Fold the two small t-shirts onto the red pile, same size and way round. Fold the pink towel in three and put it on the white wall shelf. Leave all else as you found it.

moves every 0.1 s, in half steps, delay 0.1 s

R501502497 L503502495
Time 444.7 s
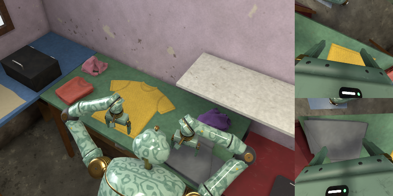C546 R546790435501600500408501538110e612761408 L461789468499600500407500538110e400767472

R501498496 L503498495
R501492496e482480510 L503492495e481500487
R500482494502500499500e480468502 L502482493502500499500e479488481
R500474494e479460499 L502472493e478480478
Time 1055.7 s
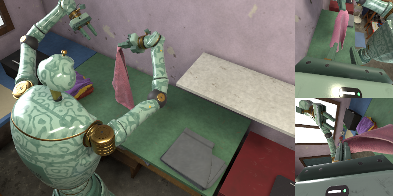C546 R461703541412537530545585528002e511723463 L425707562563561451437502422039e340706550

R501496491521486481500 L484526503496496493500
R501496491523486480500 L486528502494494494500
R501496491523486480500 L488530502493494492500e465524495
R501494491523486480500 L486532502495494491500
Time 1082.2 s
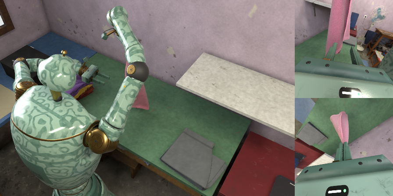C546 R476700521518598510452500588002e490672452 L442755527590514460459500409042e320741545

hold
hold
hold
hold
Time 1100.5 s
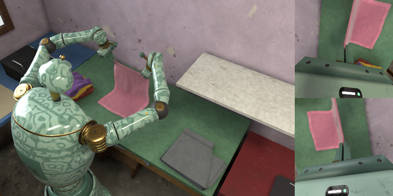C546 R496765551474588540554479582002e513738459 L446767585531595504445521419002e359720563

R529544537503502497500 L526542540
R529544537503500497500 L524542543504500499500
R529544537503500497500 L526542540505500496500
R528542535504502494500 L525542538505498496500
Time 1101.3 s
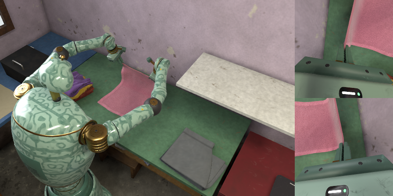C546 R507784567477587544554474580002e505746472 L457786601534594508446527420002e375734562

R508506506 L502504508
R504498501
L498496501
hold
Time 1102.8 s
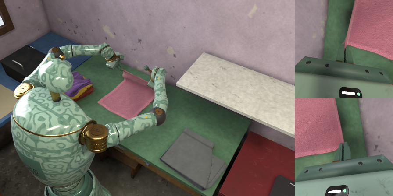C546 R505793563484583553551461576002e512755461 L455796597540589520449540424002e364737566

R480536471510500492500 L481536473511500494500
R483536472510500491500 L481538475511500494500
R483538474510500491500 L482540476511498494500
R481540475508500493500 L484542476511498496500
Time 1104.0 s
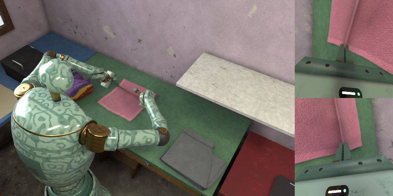C546 R496815550496575566546443568002e516769443 L447817584546581537454557432002e354746568

hold
hold
R500498500502500499515 L497498499500500500515
hold
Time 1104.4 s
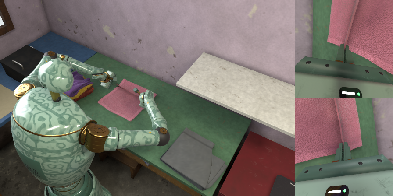C546 R496815550496575566546443568002e516769443 L447817584546580537454558432002e354746568

L500498500
hold
hold
hold
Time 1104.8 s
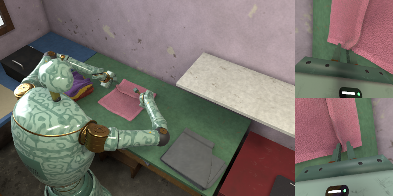C546 R496815550496575566546442568017e516770443 L447817584546581537454557432017e354746568

R497498497500500500505 L499500496500500500505
R492500490498500501500 L494502487
R485500480496502499505 L486502477499500503507
R477496468491504499500 L476498464494500506500
R471492457485504501503 L468494452488500508503
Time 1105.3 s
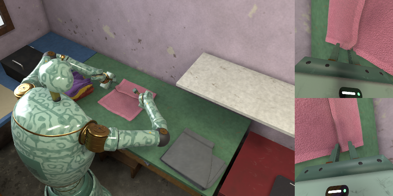C546 R494815548496576565546443568027e516769442 L445818582546581537454557432027e353746568

R468486452478506503500 L464486448485498511500
R468480452474506504504 L465480450482498516504
R467474450472506505500 L465474450480500517500
R469472449470506504503 L467472450478500518503
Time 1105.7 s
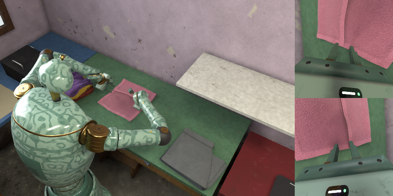C546 R488812538498584554550454574034e518765441 L438815571538588528450545426034e350742568

R467478450468504504500 L465478450479498519500
R465490450468504506503 L463488451479498519503
R461500452468502506500 L463498451476500518500
R460506454468502506500 L462506454476500518500
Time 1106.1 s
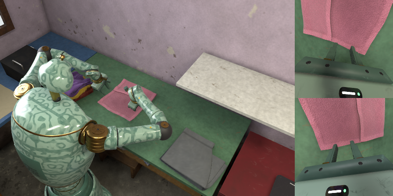C546 R481808527496594533554474580040e518758445 L430811560525596514446526420040e349737568

R461512458470502505500 L464512459479500519500
R467514464475502506500 L467514464482500516500
R474514473480500504500 L474512473487500511500e502500499
R481510481488500502503 L484508482492500507503
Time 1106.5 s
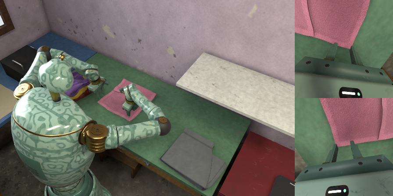C546 R473811517493599512556494583040e517757450 L422813551512599498444506417040e348737568

R490504489494500502500 L492504490495500504500
hold
R500500500
hold
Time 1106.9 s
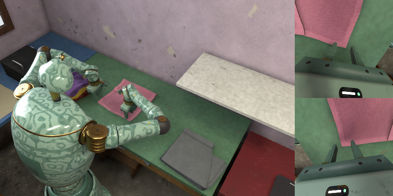C546 R470812515491599507556499583043e516757451 L420814549509599494444500417043e348737568

hold
hold
R499506498499500498500 L498504501501500502500
R501512497497500499497 L498512501503500501497
R501520496497500499500 L500520500503500501500
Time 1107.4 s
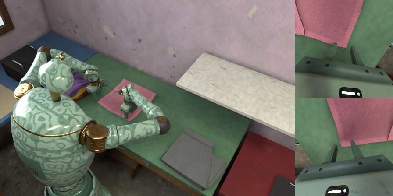C546 R470813515492599506556499583043e516757451 L420815549508599494444500417043e348737568

R503524495499500496500 L500526500503500503500
R503524495499500496500 L500524500
R503522495497500499500 L500520500501500502500
R501516497 L500516500501500502500
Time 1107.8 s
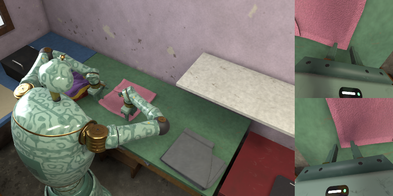C546 R471818514494600505556500583040e516759452 L420820549507600496444500417040e351740568

R502510499499500498500 L500510500
hold
R499500498 L497500499
hold
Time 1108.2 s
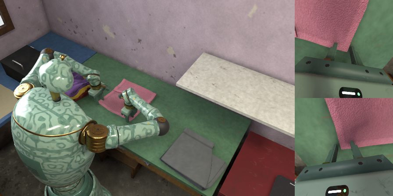C546 R471821514495600503556500583040e515760452 L420822549506600496444500417040e352741568

hold
hold
R500500500 L500502500
R500502500
R500504500 L499502498
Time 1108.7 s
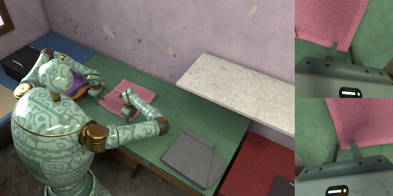C546 R471821514495600504556500583040e515760452 L420823549506600496444500417040e352741568

L499502498
R499502498
L500502500501500502500
hold
R500504500500500500493 L500502500500500500493
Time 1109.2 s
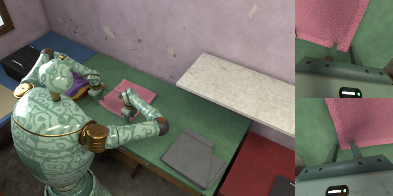C546 R471821514495600504556500583040e515760452 L420823549506600497444500417040e352741568

R501502502
R501502502498500501493 L503502503500500500487
R503502503 L504502505
R503502503498500501490 L504502505500500500481
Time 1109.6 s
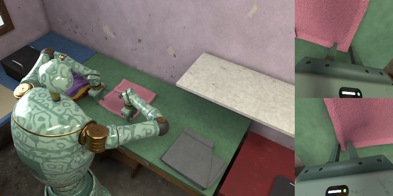C546 R472821514495600504556500583026e515760452 L421823550506600497444501417039e352741568

R504504505500500500490 L504502505
R504504505500500500497 L504502505498500501483
R504502505 L504502505
R504502505500500500493 L504502505500500500493
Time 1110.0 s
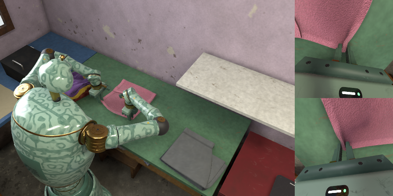C546 R472821515495600504556500583013e515760453 L421823551506600497444500417014e353741568

R504504505501500502493 L504504505500500500493
R504502505 L504504505
L502502506
hold
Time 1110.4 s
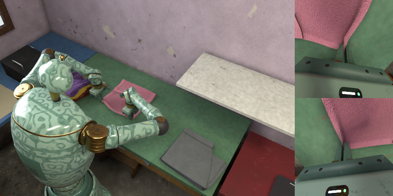C546 R473821516494600504556500583005e515760453 L422823552506600496444500417006e353741568

hold
hold
R502494506 L504492505
R505482509 L507482508499500498500
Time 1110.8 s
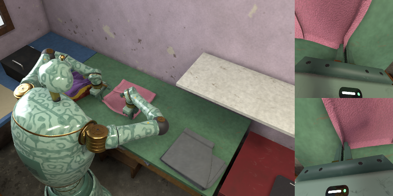C546 R473821516494600504556500583005e515760453 L422823552505600496444500417006e353741568

R507468515 L511468513
R511458520501500502500 L514458517499498496500
R516454522 L517456520
R518458524 L518456524
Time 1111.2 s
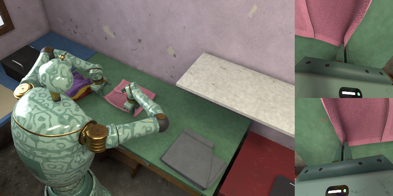C546 R476814520493600504556500583005e515757455 L425815556508600495445500417005e353738568

R521460527 L521458527
R524462528 L524462528
R524468530502500499500 L524466530
R528472533 L525472532
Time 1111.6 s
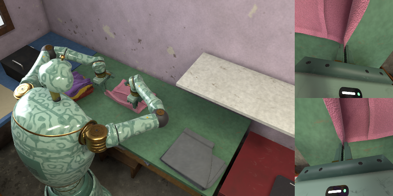C546 R480805527493600504556501583005e514751457 L430807562507600495445500417005e355734567

R528476535 L528476535
R529480537 L529478537
R531486538 L529484539
R529492539 L529492539
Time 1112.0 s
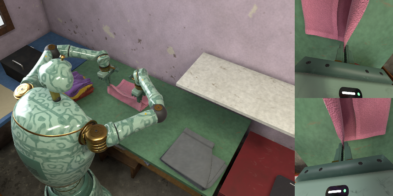C546 R487800535493600504556500583005e512747462 L436802570507600495445500417005e361732566

R531502538 L529500539
R531508538 L529508539
R529512539 L529514539
R529516537 L529516537
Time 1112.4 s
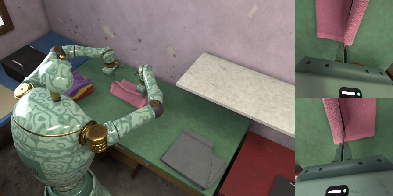C546 R494801544493600504556501583005e508746468 L443803579507600495445500417005e369734564

R528522535503500497500 L526520536503500497500
R528526533504500494500 L523524532507500496500
R525530532504500494500 L522528529507500496500
R524532530507500496500 L521532527507500496500
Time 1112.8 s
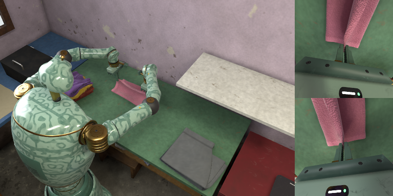C546 R500807552494600506556498583005e503748475 L449808587509600497445503417005e377739561

R521532525509500495500 L518534524507500496500
R515530520508500493500 L515528520509500495500
R511522513506500494500 L511522515509500495500
R507516508505500496500 L507516508505500496500
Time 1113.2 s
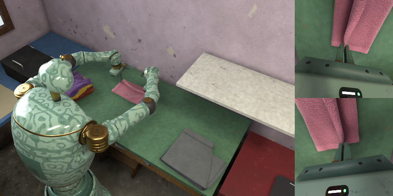C546 R504814557498599511556492583005e499753478 L453815592512599503445509417005e382745559

L503508503
hold
hold
hold
R504498505507500496512 L506496504507500496512
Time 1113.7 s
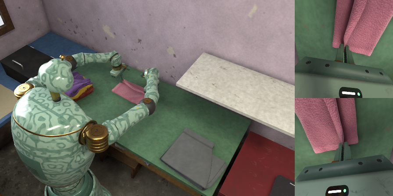C546 R505815558499599513555490583005e499754479 L453817593513599504445510417005e383747558

R511496515515500493515 L513494515512500492515
R518494530522500489500 L520494529519500488500
R529494543524500484500 L529494543526500483500
R532492548527500481500 L531492549527500481500
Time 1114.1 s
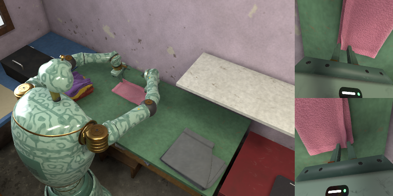C546 R507815562504597523555479581020e500755477 L456816596519597512446521419020e382746559

R529490545526502483500 L529490545525498481500
R519488525517512494500 L517488526512490486500
R508486504509520508505 L502486508496480489505
R504478492505526515500 L494478500486474490500
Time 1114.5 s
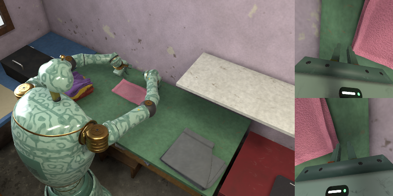C546 R513813571515591538555461574020e499757477 L462815605530591528452540422020e382748559

R501474489504528518503 L490474495482474491508
R498472488502526518500 L487472494483474493500
R496472487500526519503 L486472494483474493503
R496472487502528518500 L486472494482472491500
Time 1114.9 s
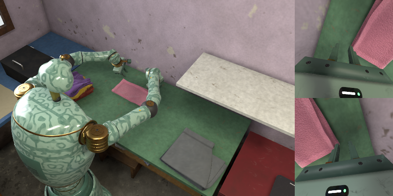C546 R514808569511592538573467560028e502755476 L460810605531592524472533410028e379745561

R496476487502528518503 L485478492482472491500
R494484487500526519500 L485486492483474493500
R494492487500526519500e504508494 L489492491484474495504
R493498485497528518500 L489496491482472497500
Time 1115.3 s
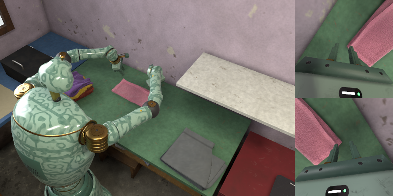C546 R513803566505593536588479543034e504753474 L457805603532593518493522403031e374743563

R493500485495530516503 L489498491482472497500
R492500488495528516500 L489500491483472499500
R492500488496528514500 L488500489483472499503
R493500485494528514500 L490500489483472499500
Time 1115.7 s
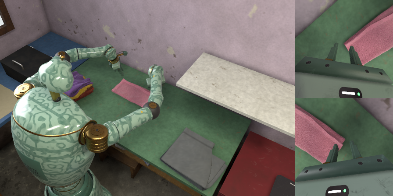C546 R511803563500594533597492522037e504754473 L455805601530594513515508402035e373743563

R493498483495528516503 L489498487483472499500
R491498484495528516500 L489500487483472499500
R493500483495528516500 L489500487485472499503
R491502484495530516500 L489500485485472499500
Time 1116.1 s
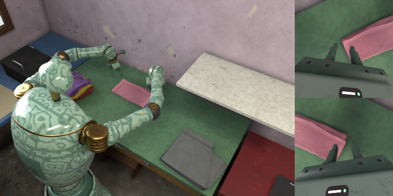C546 R510803560496595530600504501040e505755472 L452805599529596507537496407038e372743563

R491502484496528514503 L489500485483472499500
R491500484496528514500 L489502485482472497500
R491500484495528516500 L491502484482472497503
R491502484495528516500 L490502482483472499500
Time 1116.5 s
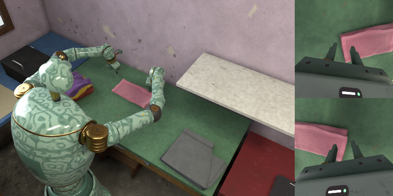C546 R508804557491596528596516478043e506756469 L450805596529596501556484419041e369743565

R489502485495528516503 L490502482483472499500
R489502485496526514500 L491502484485474499500
R491502486497522511500 L491502486487478500500
R494502489497516509500 L494502489490484501500
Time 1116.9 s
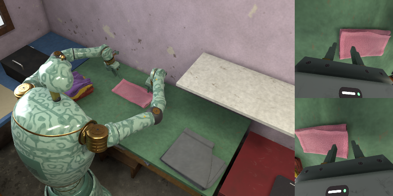C546 R506804554485595526587525458046e508758467 L448806592530595496572474435044e366744566

R496500493498510507500 L497500490494490500503
R497498497499506504500 L498500494497494499500
hold
hold
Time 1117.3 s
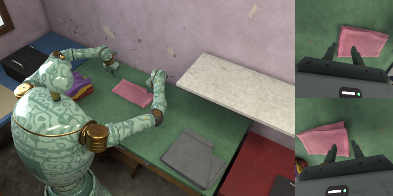C546 R505805552482595526581529449046e509759465 L447807591531595494577471444047e364745566

hold
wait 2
R493506498 L503504495498500501500
R489516499497500499503 L506514492499500503500
R485524501494500500500 L507524489497500503500
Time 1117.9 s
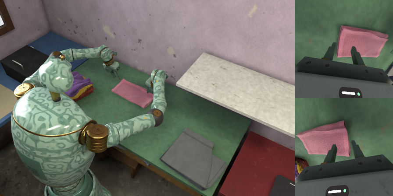C546 R504805552482595526581529449046e509760465 L448807590531595493577471444047e365745566

R484530501494498502500 L506530487496500506503
R485534501494498502500 L507532489496500506500
R489534499494500502500 L508534491497500503500
R492530501 L504532494499500503500
